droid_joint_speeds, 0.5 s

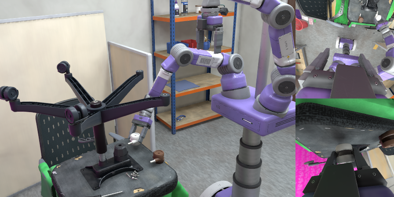R joints -5 67 -37 89 114 40 41, 622 -213 139, 62 34 -71, -47 88 0, 55. L joints -41 22 -21 61 -11 105 19, 418 99 637, 0 0 -100, 0 -100 0, 94. Torso joints 366. Camera 1117 932 860, -42 -83 -37, -88 47 -4

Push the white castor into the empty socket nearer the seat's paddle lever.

[-0.04, -0.06, -0.02, 0.02, -0.06, -0.02, 0.07, 0.52, 0.00, 0.00, 0.00, 0.00, 0.00, 0.00, 0.00, 0.00, -0.001]
